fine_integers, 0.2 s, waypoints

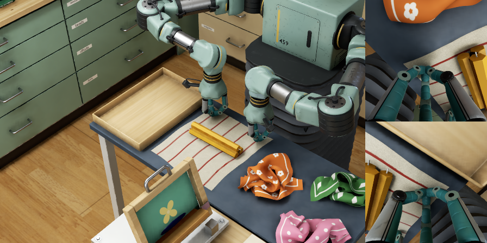R 354 -144 14, -1 0 -100, -100 0 1, 0, tips 0 -5 143, 5 3 143, -5 3 143. L 357 47 18, -1 0 -100, 100 0 -1, 0, tips 0 3 148, 5 -5 148, -5 -5 148. Base. Camera 1497 855 1324, -53 -53 -66, -68 73 -5
35380,-14442,1392,22205,-22176,-81,0,0,-517,14254,517,343,14256,-495,348,14285,35746,4740,1791,-22220,-22168,91,0,0,350,14783,506,-456,14784,-470,-477,14800,0,0,0

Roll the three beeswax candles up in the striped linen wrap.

36008,-14392,3199,22142,-22339,3,0,0,-817,14654,717,442,14656,-695,348,14685,36251,4733,3333,-22230,-22178,80,4627,0,-1447,13383,-1561,903,12649,1513,894,12661,52,-7,-7
